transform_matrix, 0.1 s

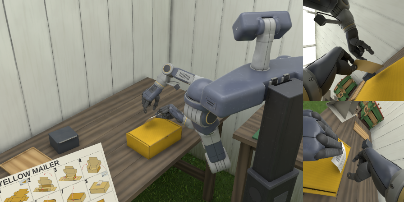R 605 117 966, 13 4 -99, -12 99 2, 26, tips 15 18 125, 15 75 126, 6 43 74, -10 40 66, -21 39 60. L 529 115 973, 58 72 -39, -46 -11 -88, 0, tips 15 -43 124, 17 -53 125, 6 -45 63, -11 -43 56, -22 -42 51. Base. Camera -716 907 1904, 74 -45 -50, -52 -86 0
right matrix: -0.984 -0.119 0.134 0.605 -0.115 0.993 0.040 0.117 -0.138 0.024 -0.990 0.966; gripper: 0.026; thumb: 0.015 0.018 0.125; index: 0.015 0.075 0.126; middle: 0.006 0.043 0.074; ring: -0.010 0.040 0.066; little: -0.021 0.039 0.060
left matrix: 0.674 -0.463 0.576 0.529 -0.688 -0.109 0.717 0.115 -0.269 -0.879 -0.392 0.973; gripper: 0.000; thumb: 0.015 -0.043 0.124; index: 0.017 -0.053 0.125; middle: 0.006 -0.045 0.063; ring: -0.011 -0.043 0.056; little: -0.022 -0.042 0.051
base: 0.000 0.000 0.000

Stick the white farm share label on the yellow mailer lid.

right matrix: -0.981 -0.139 0.132 0.611 -0.136 0.990 0.032 0.127 -0.135 0.014 -0.991 0.967
left matrix: 0.680 -0.457 0.573 0.525 -0.684 -0.116 0.720 0.103 -0.262 -0.882 -0.392 0.972; thumb: 0.017 -0.045 0.123; index: 0.018 -0.049 0.124; ring: -0.010 -0.043 0.056; little: -0.022 -0.042 0.052
